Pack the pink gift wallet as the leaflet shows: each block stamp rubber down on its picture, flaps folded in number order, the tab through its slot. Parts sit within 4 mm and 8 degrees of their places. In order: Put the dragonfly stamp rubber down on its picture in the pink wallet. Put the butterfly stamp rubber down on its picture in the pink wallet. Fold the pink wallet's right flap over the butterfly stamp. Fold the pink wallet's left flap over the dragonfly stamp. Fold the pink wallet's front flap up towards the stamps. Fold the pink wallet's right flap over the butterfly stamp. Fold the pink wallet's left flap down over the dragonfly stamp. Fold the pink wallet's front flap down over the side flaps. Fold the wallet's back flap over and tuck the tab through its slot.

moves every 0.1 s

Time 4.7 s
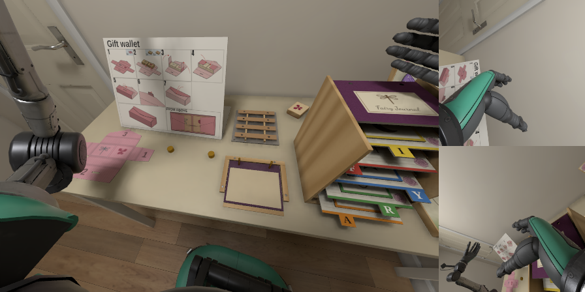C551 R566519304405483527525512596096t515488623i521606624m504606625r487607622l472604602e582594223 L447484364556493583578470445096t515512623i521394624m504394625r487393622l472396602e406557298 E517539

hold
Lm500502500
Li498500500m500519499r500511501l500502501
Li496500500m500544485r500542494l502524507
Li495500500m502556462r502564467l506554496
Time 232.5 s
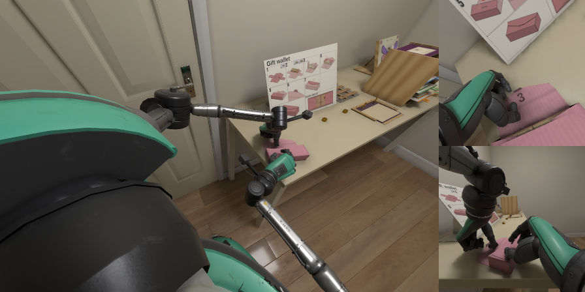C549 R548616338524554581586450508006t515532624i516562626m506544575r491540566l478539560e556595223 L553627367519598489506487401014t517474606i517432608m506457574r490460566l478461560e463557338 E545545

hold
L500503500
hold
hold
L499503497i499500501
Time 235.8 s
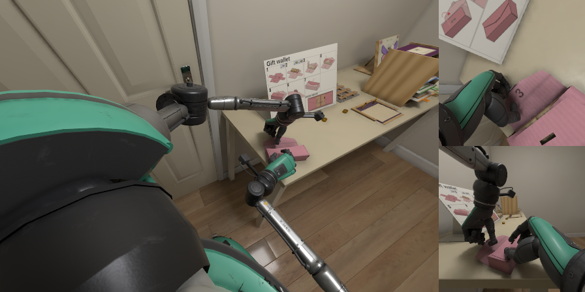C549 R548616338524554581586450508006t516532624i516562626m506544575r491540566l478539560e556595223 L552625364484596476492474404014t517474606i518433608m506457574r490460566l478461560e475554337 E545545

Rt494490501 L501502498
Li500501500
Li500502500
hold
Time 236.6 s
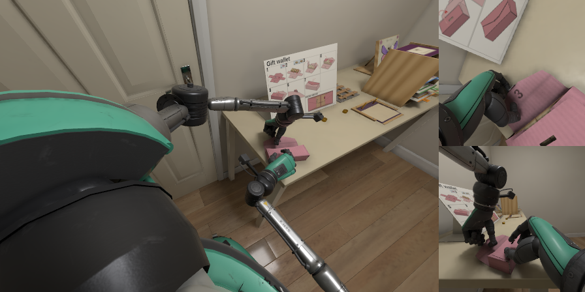C549 R548616338524554581586450508006t516532624i516562626m506544575r491540566l478539560e556595223 L552626365484596475492474404014t517474606i517433608m506457574r490460566l478461560e476554337 E545545

L500505499
L501503496
L501500495i500499500
L501500494
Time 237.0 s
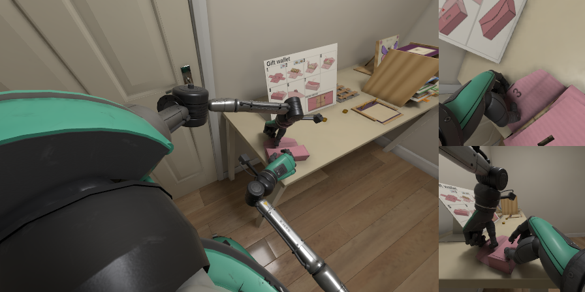C549 R548616338524554581586450508006t516532624i516562626m506544575r491540566l478539560e556595223 L552627364484596476492474404014t517474606i517433608m506457574r490460566l478461560e476555337 E545545

L501498495
L501495495
L501492497
L501492498
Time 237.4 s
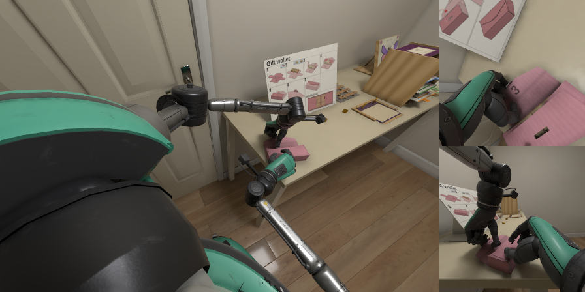C549 R548616338524554581586450508006t516532624i516562626m506544575r491540566l478539560e556595223 L552625362484596476492474404015t517474606i517432608m506457574r490460566l478461560e475554337 E545545

L502490497
L502487495i500501500e501492503
L503484493
L505482491
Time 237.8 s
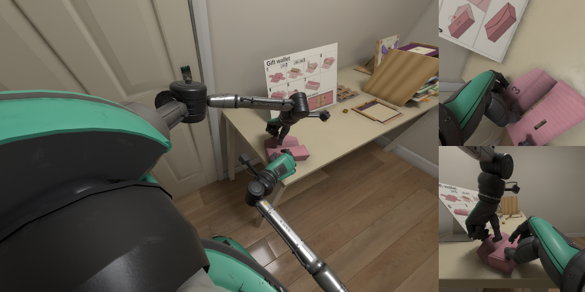C549 R548616337524554581586450508006t516532624i516562626m506544575r491540566l478539560e556595223 L553620360484596476492474404015t517474606i517432608m506457574r490460566l478461560e475552338 E545545

L507482488
L510483486
Rt494491502 L511486484
L511488483
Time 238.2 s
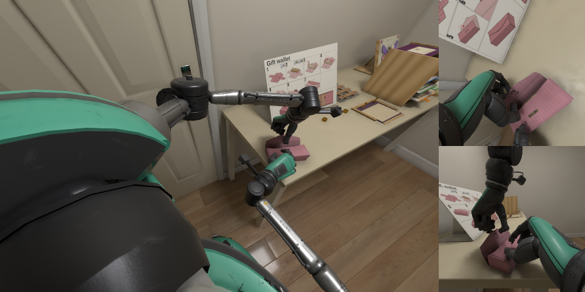C549 R548616337524554581586450508006t516532624i516562626m506544575r491540566l478539560e556595223 L557613355484596476492474404015t517474606i517432608m506457574r490460566l478461560e477550338 E545545

L510491482
L509494482i500502499
L507497484
L505499487
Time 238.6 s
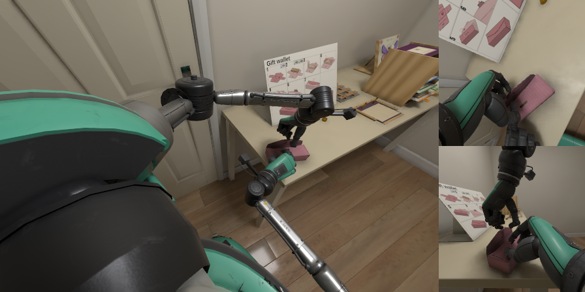C549 R548616337524554581586450508005t516532625i516562626m506544575r491540566l478539560e556595223 L560610348484596476492474404014t517474606i517433608m506457574r490460566l478461560e480550337 E545545

Rt494490501 L503500490
L503502493
L503503494
Rt494489501 L504505495
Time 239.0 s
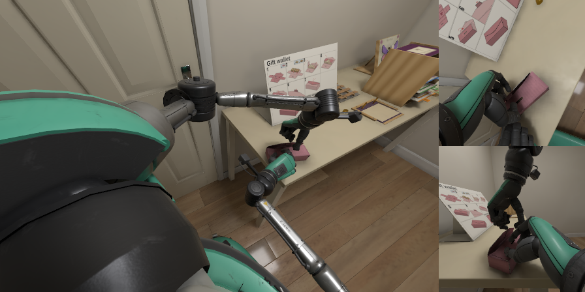C549 R548616337524554581586450508005t516532625i516562626m506544575r491540566l478539560e556595223 L561611344484596476492474404014t517474606i517432607m506457574r490460566l478461560e482550337 E545545

L504505495
L505506495
L505506495
L505507496i500501500
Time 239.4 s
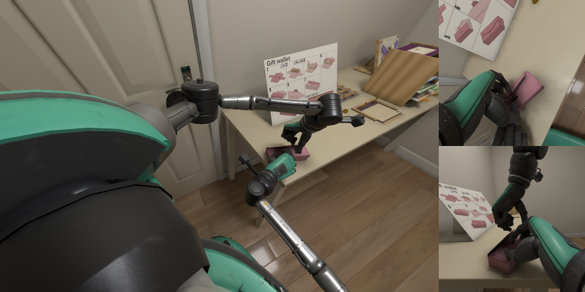C549 R548616337524554581586450508006t516532624i516562626m506544575r491540566l478539560e556595223 L563613342484596475492474404014t517474606i517433607m506457574r490460566l478461560e483551336 E545545

L505507498e506499498
L504507498
L503505499i499500501
Rt494489501 L502504499
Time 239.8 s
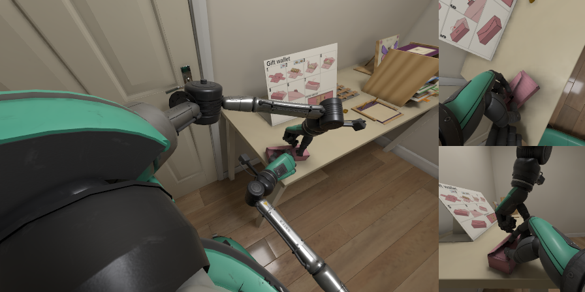C549 R548616338524554581586450508006t516532624i516562626m506544575r491540566l478539560e556595223 L564615341484596475492474404014t517474606i517434607m506457574r490460566l478461560e485552335 E545545

L501503500
hold
L500501500i499499501
hold
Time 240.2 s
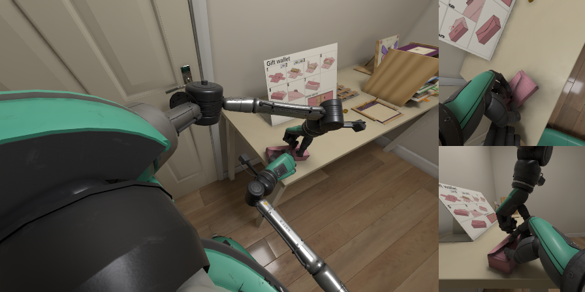C549 R548616338524554581586450508006t516532624i516562626m506544575r491540566l478539560e556595223 L564616341484596475492474404014t517474606i517434607m506457574r490460566l478461560e485552335 E545545

hold
R501504500
R501504499 L500501501
R501504498 L500501502
R501504497t493489501 Li499498500
hold
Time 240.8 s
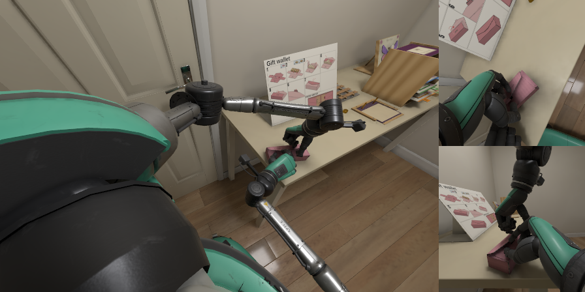C549 R548616337524554581586450508006t516531624i516562626m506544575r491540566l478539560e556595223 L564616341484596475492474404014t517474606i517433608m506457574r490460566l478461560e485552335 E545545

hold
Rt493490501
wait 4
Li499499501
Rt492490501
L500502500
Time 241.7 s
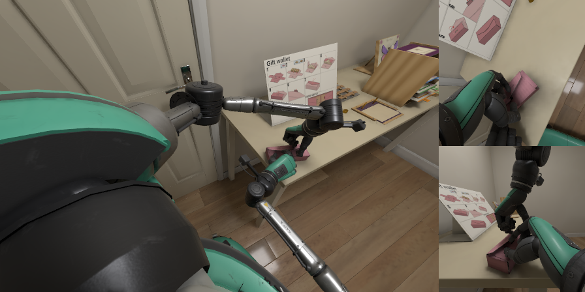C549 R548616337524554581586450508006t516532624i516562626m506544575r491540566l478539560e556595223 L564616341484596475492474404014t517474606i517432608m506457574r490460566l478461560e485552335 E545545

L500503500
L500504500
L500505500i499500501
L500505500
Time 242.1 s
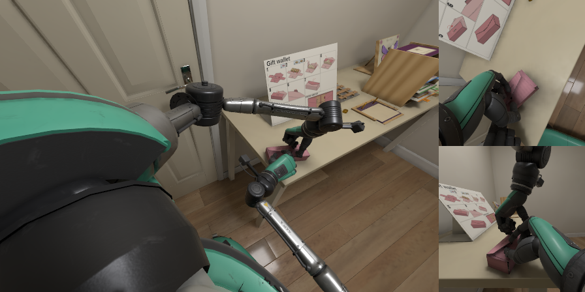C549 R548616337524554581586450508006t516532624i516562626m506544575r491540566l478539560e556595223 L564617341484596476492474404014t517474606i517433608m506457574r490460566l478461560e485552335 E545545

L500505500
R501504499t492491501 L500506499
L500507499i499498501
hold
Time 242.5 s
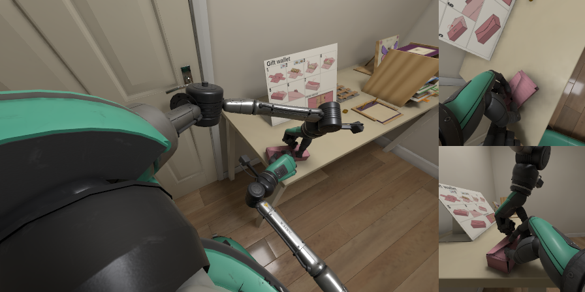C549 R548616337524554581586450508006t515532624i516562626m506544575r491540566l478539560e557595223 L565618342485596476492475404014t517474606i518434607m506457574r490460566l478461560e486553335 E545545

Li499497502
hold
Li499497503
hold
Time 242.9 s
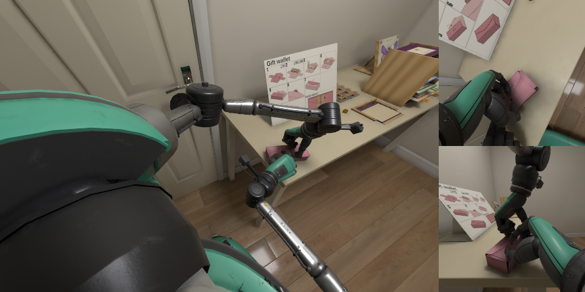C549 R548616336524554581586450508006t515532624i516562626m506544575r491540566l478539560e557595222 L565618341485596476492475404015t517474606i517432608m506457574r490460566l478461560e486553334 E545545

Rt494490501
hold
L500503499
R501504500 L500502499
R501504499 L500501499i499500501
Rt494491501 L500500500
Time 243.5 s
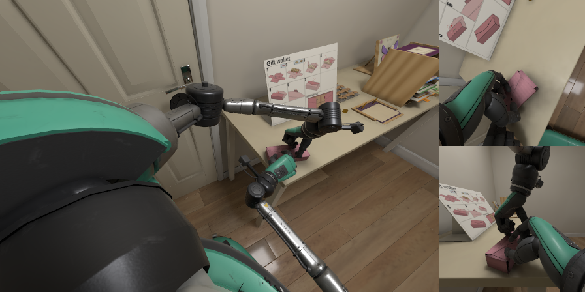C549 R548616336524554581586450508006t515532624i516562626m506544575r491540566l478539560e556595222 L564618341484596476492475404015t517474606i517432609m506457574r490460566l478461560e486553334 E545545

L500499500i500500501
hold
hold
L500500501i500501500
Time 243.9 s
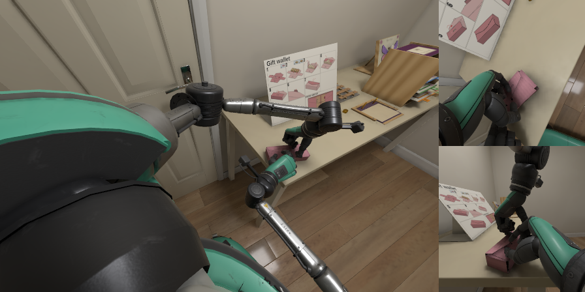C549 R548616336524554581586450508006t515532624i516562626m506544575r491540566l478539560e556595222 L564617341484596476492474404015t517474606i517432609m506457574r490460566l478461560e485553334 E545545

hold
Li500500499
hold
hold
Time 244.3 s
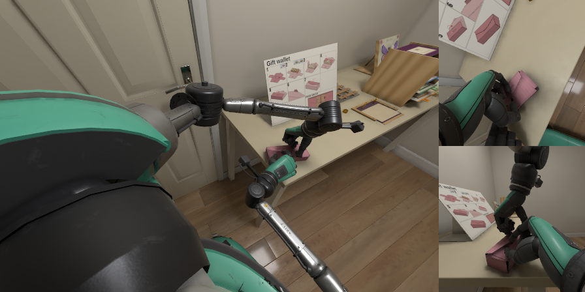C549 R548616336524554581586450508006t515532624i516562626m506544575r491540566l478539560e556595222 L564617341484596475492474404014t517474606i517433608m506457574r490460566l478461560e485552334 E545545

hold
L500497501
L501494503
L501491505
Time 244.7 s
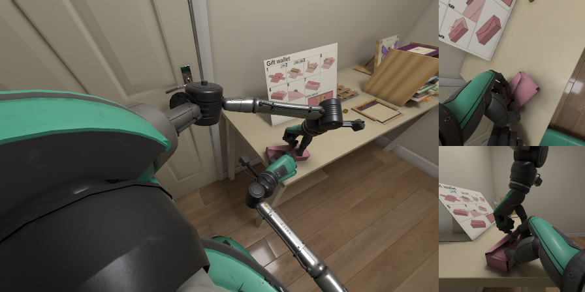C549 R548616336524554581586450508006t515532624i516562626m506544575r491540566l478539560e556595222 L565616342484596475492474404014t517474606i517432608m506457574r490460566l478461560e485552335 E545545

L501489507502501500500
L501489510506505500500
R501504501 L502490512511508500500i500501500
L502493512514510500500t501499500
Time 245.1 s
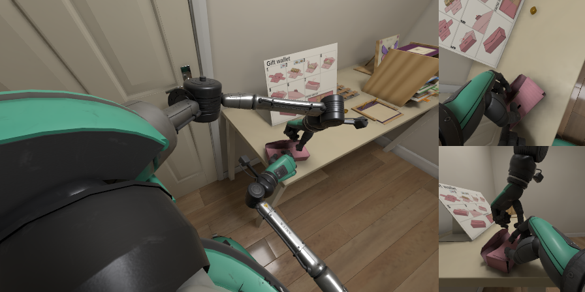C549 R548616336524554581586450508006t515532624i516562626m506544575r491540566l478539560e556595222 L565611346483598487485484402014t517474606i517432608m506457574r490460566l478461560e485550335 E545545

R501503502 L503495512516512499500t501497500i501503500
Rt494490502 L504497512517513499500t500498499i500502499l501500499
L504499511517513499500t500496499i500504498m500500498r500500498l501500498
L505500510517512499500t500497500i500503500m500500501r499500500l501500500e498495502
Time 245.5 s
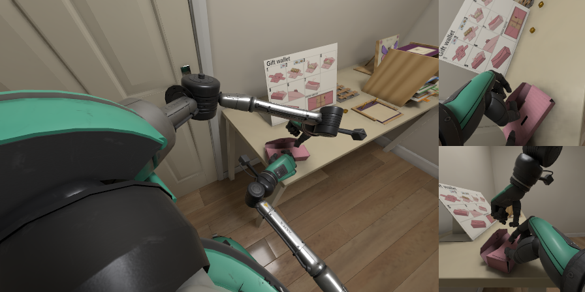C549 R548616337524554581586450508006t515532624i516562626m506544575r491540566l478539560e556595222 L566610352484598513468507406010t517471606i518435607m506457573r490460565l479461559e483548336 E545545

L505500509516512499500t500501500i500501500m500500501r500500501
L504499507513509499500t500498499i500503499m500500499r500500499l500500499
Rt495490501 L502500505509506500500t500499500i500501500m500499500r500500501l500500501
L501500504504503500500i500502500r500500499l500500499
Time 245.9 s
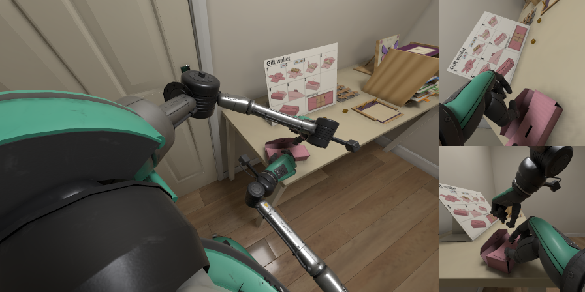C549 R548616337524554581586450508006t515532624i516562626m506544575r491540566l478539560e556595222 L568610355487594531458523412007t517469605i518437607m506456573r490460565l479461559e483547337 E545545

Lt500500501i500500501m500500501r500500501l500500501
Lt500499500i500502500
Lt501495498i501504498m500500498r500499498l500500498
Lt500500501i500500501m500500501r500500501l501500500
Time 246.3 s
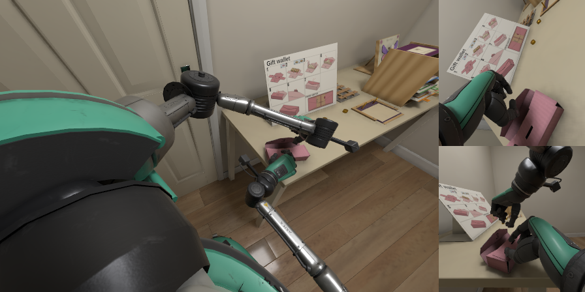C549 R548616337524554581586450508006t515532624i516562626m506544575r491540566l478539560e556595222 L568610355488594531457523413003t518467605i518440607m506456573r490460565l479461559e483547337 E545545

L501503501t500501501i500499501m500500501r500500501
L501507503500501500500l500500501
L501511505
L500513507500501500500
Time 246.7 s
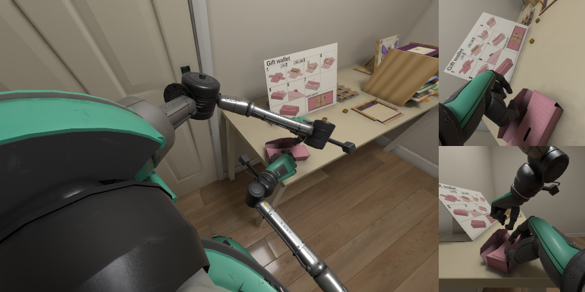C549 R548616337524554581586450508006t515532624i516562626m506544575r491540566l478539560e556595222 L568613357488594531456523413006t517469607i518438608m506457574r490460566l479461559e483548337 E545545

L500513507
Rt496490501 L499511507
L499509506
L499506506
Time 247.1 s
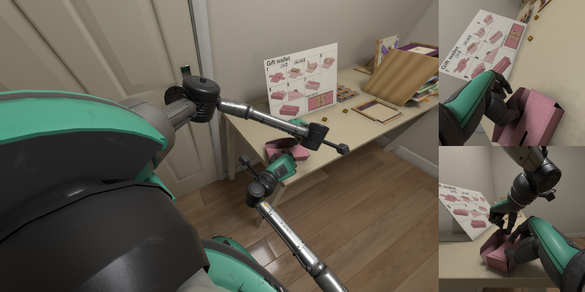C549 R548616337524554581586450508006t515532624i516562626m506544575r491540566l478539560e556595222 L568616359488594531456523413006t517469607i518438608m506457574r490460566l478461559e482550336 E545545

L498505510
L498505514
L498508516500499499500
L498510515499497497500
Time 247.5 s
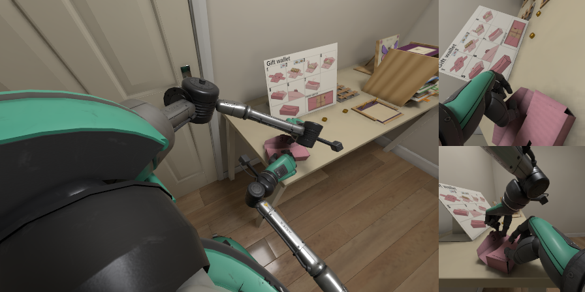C549 R548616337524554581586450508006t516532624i516562626m506544575r491540566l478539560e556595222 L567619364488594531457523413006t517469607i518438608m506457574r490460566l478461559e482551336 E545545

Rt495491502 L497511513497495496500
L495511511496493494500e498503500
L494510508496491494500
L493509507496490493500
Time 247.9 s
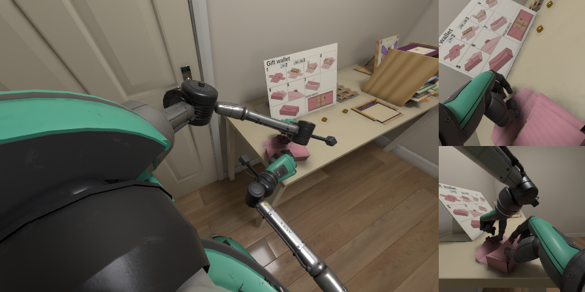C549 R548616337524554581586450508006t516532625i516562626m506544575r491540566l478539560e556595222 L566623368492596526466522408006t517469607i518438608m506457574r490460566l478461559e481553336 E545545

L492507505495490492500
L491505504494488491500
L491503502493487490500
L492503502493486490500
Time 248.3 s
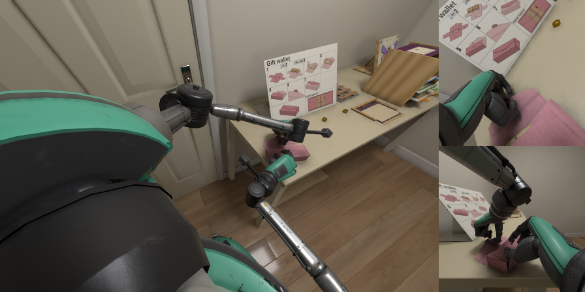C549 R548616337524554581586450508006t516532625i516562626m506544575r491540566l478539560e556595222 L562625369502599516487516402006t517469606i518438608m506457574r490460566l478461559e477555337 E545545

L491504503493486490500
Rt494490501 L492505502493485490500
L492505502493485489500
L493506501493485489500e492503501
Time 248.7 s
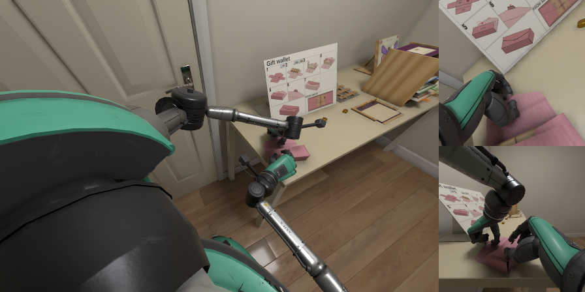C549 R548616337524554581586450508006t516532625i516562626m506544575r491540566l478539560e556595222 L560627369515599508509507401006t518469606i518438608m506457574r490460566l478461559e474557337 E545545

L494506501494487490500
L495506500494488492500
Rt494490501 L496504500496491494500
L498503501498496497500
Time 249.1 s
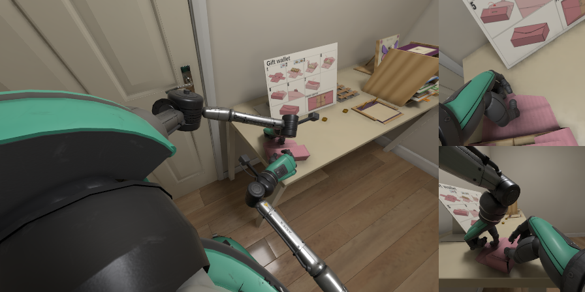C549 R548616337524554581586450508006t516532625i516562626m506544575r491540566l478539560e556595222 L558628369524597504524498403006t518468606i518438608m506457574r490460566l478461559e471558337 E545545

hold
hold
hold
L501501500498501500500
L502501499496502500500
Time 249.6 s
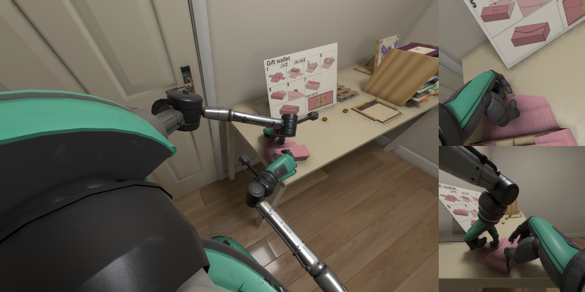C549 R548616337524554581586450508006t516532624i516562626m506544575r491540566l478539560e556595222 L558628369525597502524496403006t518468606i518438608m506457574r490460566l478461559e471558337 E545545

L502500498498502500500t499500501
R501504500 L502500497502500500500
Rt494490501 L501501497504499501500t499501501
L501501497504499501500
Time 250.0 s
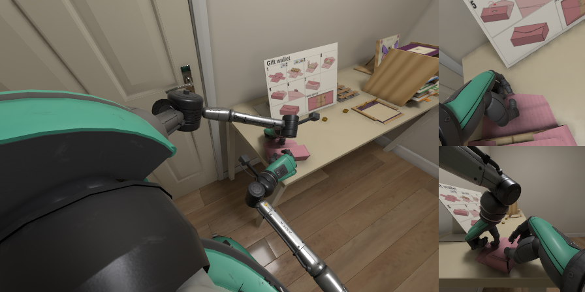C549 R548616337524554581586450508006t516532624i516562626m506544575r491540566l478539560e556595222 L559628368524597504524498403005t517467606i518437608m506457574r490460566l478461559e471558337 E545545

L501501497504500501500
L501500497504500501500i499500499
L501500497504499502500t500502501
Rt494489501 L501500498505499502500
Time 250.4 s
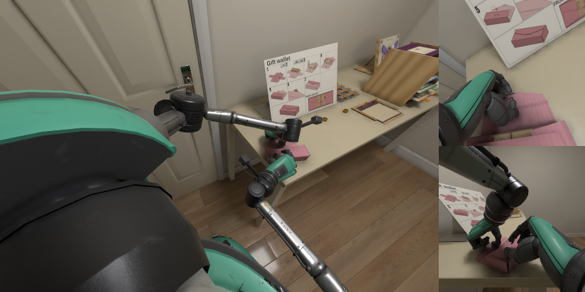C549 R548616336524554581586450508006t516532624i516562626m506544575r491540566l478539560e556595222 L559628367523597510525504403006t517468606i518436608m506457574r490460566l478461559e472559336 E545545

L501500497504499501500t500502501
L501500497503499500500t500503501i500502499
L501501497500500500500
L500500496498501500500i500504499
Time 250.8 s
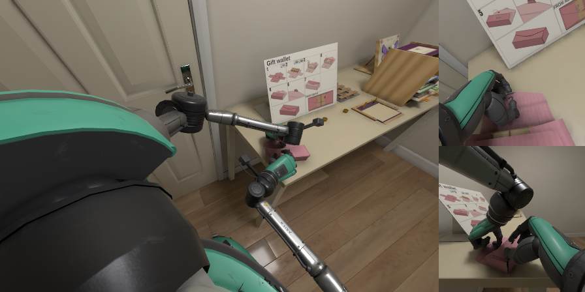C549 R548616336524554581586450508006t516532624i516562626m506544575r491540566l478539560e556595222 L559627367522597513526507404008t517469607i517435608m506457574r490460566l478461559e473559336 E545545

L500500496495501499500t500498499i500503498r500500499
L500500495492502498500t501494498i501506497m500500498r500500498l500500498
Rt493490501 L501500496491502498500t501495498i501505498m500500497r500500497l501500497
L500499498491502498500m500500497r500500497
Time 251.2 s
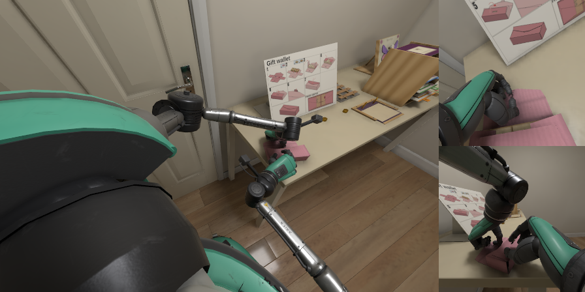C549 R548616337524554581586450508006t516531624i516562626m506544575r491540566l478539560e556595222 L559627364524597502523496403002t518465605i518439606m506457572r490460564l479461557e471559337 E545545

Rt493491501 L500499498492502498500t500498499i500502500m500500497r500500497l501499498
L500499499494502498500t499504502i499498502m500500502r500500502l500500502
L500497499i499497502r500500502l500500502
L500493501499500500500i499495502m500500502e499493502
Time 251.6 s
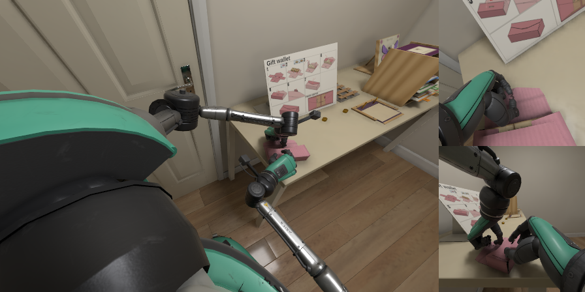C549 R548616337524554581586450508006t516531624i516562626m506544575r491540566l478539560e556595222 L559626363527596495521489403005t517468607i518438608m506457573r490460565l479461558e469558337 E545545

L499489502499501501500t500502500m500500502r500500502l500500502
L499487503499502503500t500503500i499496501
L497487503497506506500i500498500
L496487504496509509500t500503500
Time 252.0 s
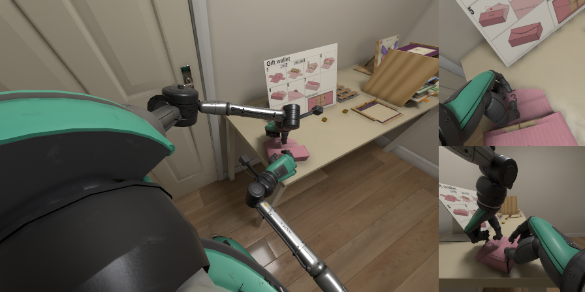C549 R548616337524554581586450508006t516531624i516562626m506544575r491540566l478539560e556595222 L558622364522597492518488402010t517470607i517434609m506457574r490460566l479461560e469555338 E545545

Rt493492501 L495488506495511511500
L496491506495510510500
L497495504497507507500
L499498501
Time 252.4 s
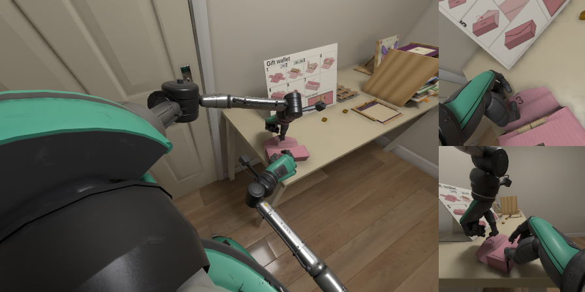C549 R548616337524554581586450508006t516532624i516562626m506544575r491540566l478539560e556595222 L556618366508598485507484402011t517472606i518434608m506457574r490460566l479461560e470552339 E545545

hold
hold
hold
L498504501497505505500t500501500i500499500
Rt493492502 L496509502495510510500t500502500i500498500
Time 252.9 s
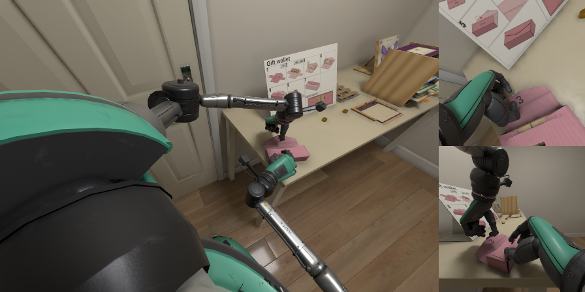C549 R548616337524554581586450508006t516532624i516562626m506544575r491540566l478539560e556595222 L556619365505598483505483402011t517472606i518434608m506457574r490460566l479461560e470552339 E545545

L495512502494513513500
L495513501494512512500
L497512500495509509500
L498511499497506506500
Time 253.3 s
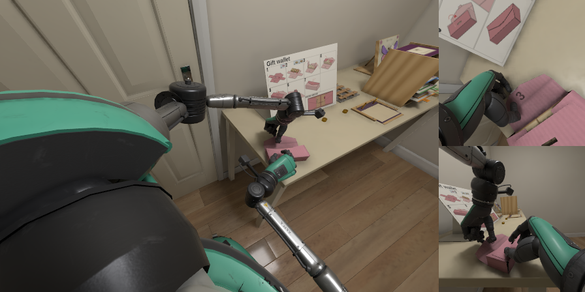C549 R548616337524554581586450508005t516532625i516562626m506544575r491540566l478539560e556595222 L553624365486596476492475404014t517474606i518432608m506457574r490460566l479461560e475552338 E545545

L500508495
L501505493
L501500493
Rt493491500 L501497494
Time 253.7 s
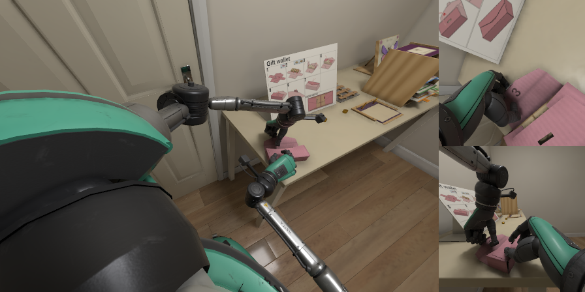C549 R548616337524554581586450508005t516532625i516562626m506544575r491540566l478539560e556595222 L553626363483596476490474404014t517474606i518432608m506457574r490460566l479461560e476553337 E545545

Rt493490500 L501495496
L502495498
L502492497
L502488495
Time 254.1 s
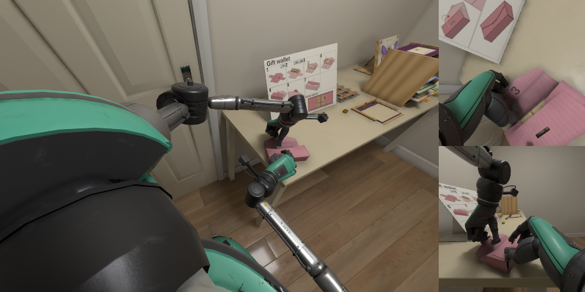C549 R548616337524554581586450508006t516532624i516562626m506544575r491540566l478539560e556595222 L553623361483596476490474404014t517474606i518432608m506457574r490460566l479461560e476553338 E545545

L503484492e500491503
L505481490
L507482487
L510483485
